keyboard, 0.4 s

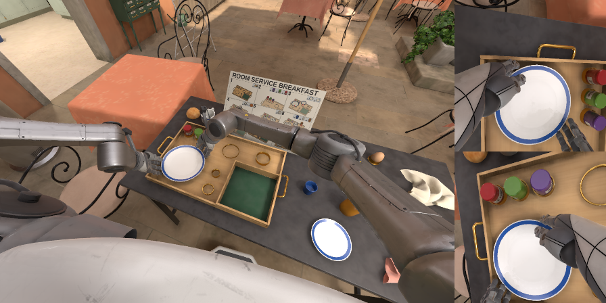R -166 593 428, -87 45 -19, 33 83 46, 37, tips 30 104 101, 28 152 109, 5 163 112, -18 154 109. L -226 593 390, 79 45 43, 54 -83 -14, 37, tips 31 -105 101, 29 -155 104, 5 -161 115, -19 -156 105. Base. Head 14 54. Camera 1522, 0 82 58, 100 0 0

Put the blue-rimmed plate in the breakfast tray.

R> d3 r1 w1 z2 middle 0 1 -1 ring 0 1 -1 L> a3 s2 x1 middle 0 -4 -4
